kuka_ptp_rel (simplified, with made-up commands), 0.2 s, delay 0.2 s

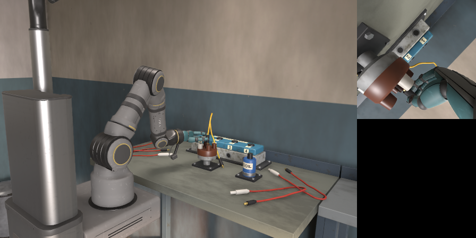R joints 3 32 22 121 40 -75 -112, 569 -1 128, 50 -86 -6, 86 50 8, 7, tips 12 29 105, 20 48 105, 3 50 105. Torso joints 518. Base. Camera -480 -706 463, 76 62 -19, 64 -77 1

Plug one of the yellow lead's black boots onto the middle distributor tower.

PTP_REL {A1 -0.13, A2 0.78, A3 -0.23, A4 -0.12, A5 -0.34, A6 -0.49, A7 0.39}
GRIP(0.0)
SET_thumb({thumb_x 2.2, thumb_y 6.2, thumb_z -6.6})
SET_index({index_x -0.3, index_y -5.3, index_z -4.2})
SET_middle({middle_x 0.2, middle_y -2.5, middle_z -2.0})
